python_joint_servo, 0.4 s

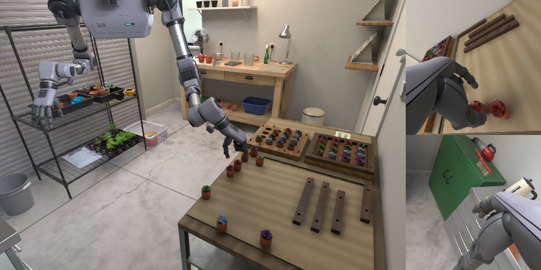R joints -41 8 139 2 -61 7, 259 -290 214, 0 -1 -100, 100 0 0, 96, tips 15 -12 123, 26 105 124, 5 106 125, -16 106 122, -40 102 103. L joints 4 14 75 -23 -71 82, 433 482 96, 0 0 -100, -25 -97 0, 29, tips 15 -16 124, 23 -76 126, 5 -44 74, -11 -40 66, -27 -38 59. Torso joints 789. Base. Camera 1235 317 622, -88 4 -46, 5 100 -2
right.servo_j([-0.712, 0.143, 2.421, 0.029, -1.064, 0.122])
right.gripper.move(0.096)
right.move_thumb(0.015, -0.012, 0.123)
right.move_index(0.026, 0.105, 0.124)
right.move_middle(0.005, 0.106, 0.125)
right.move_ring(-0.016, 0.106, 0.122)
right.move_little(-0.040, 0.102, 0.103)
left.servo_j([0.066, 0.248, 1.309, -0.398, -1.233, 1.429])
left.gripper.move(0.029)
left.move_thumb(0.015, -0.016, 0.124)
left.move_index(0.023, -0.076, 0.126)
left.move_middle(0.005, -0.044, 0.074)
left.move_ring(-0.011, -0.040, 0.066)
left.move_little(-0.027, -0.038, 0.059)
torso.move(0.789)
base.move(0.000, 0.000, 0.000)

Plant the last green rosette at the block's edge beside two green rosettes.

right.servo_j([-0.712, 0.145, 2.422, 0.031, -1.064, 0.124])
left.servo_j([0.233, 0.098, 1.122, -0.544, -1.138, 1.341])
